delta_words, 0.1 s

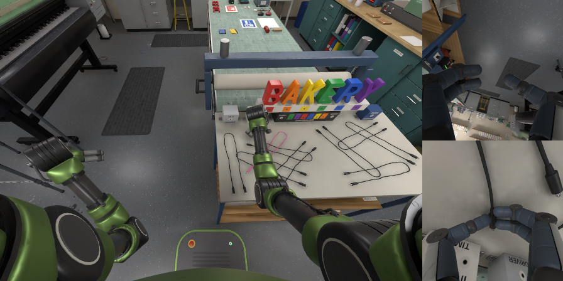R 246 745 571, -6 100 7, -78 0 -62, 5, tips 0 -11 128, 12 10 130, -12 11 131. L -482 586 319, 11 87 48, -98 19 -11, 31, tips 0 25 130, 12 -24 131, -12 -24 131. Base. Head 0 55. Camera 750, 0 82 57, 100 0 0

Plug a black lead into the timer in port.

R up 2 close 5t500502499i500498499m500497498 L right 0 open 1t500500500i500500500m500500500 B500500500
